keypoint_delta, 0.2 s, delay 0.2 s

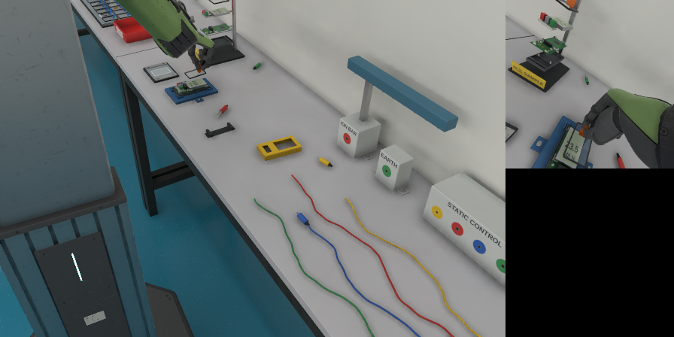R -170 748 1428, -5 100 -3, 90 6 44, 0, tips 15 42 124, 24 53 125, 6 54 125, -10 42 56. Base. Camera 1635, 0 64 77, 100 0 0

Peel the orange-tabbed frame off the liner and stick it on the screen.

R500501502499501499499501499t501513495i498493497m499495497r500499500 B500500500
